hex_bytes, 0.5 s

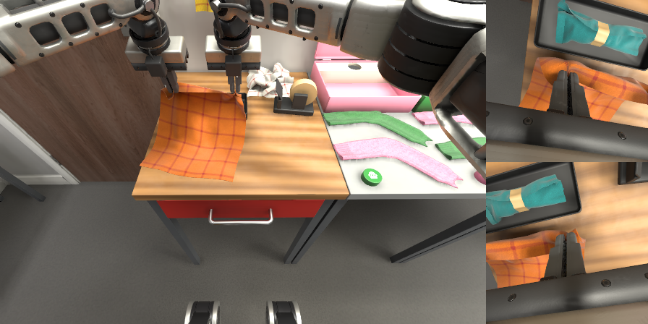R -20 305 478, 0 96 27, 100 0 1, 3. L -175 307 478, 0 97 26, 100 0 0, 2. Base. Head 0 52. Camera 1249, 0 79 62, 100 0 0

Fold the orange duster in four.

84E80582B7FF80D800F418457FE828800813802F52800800800800800
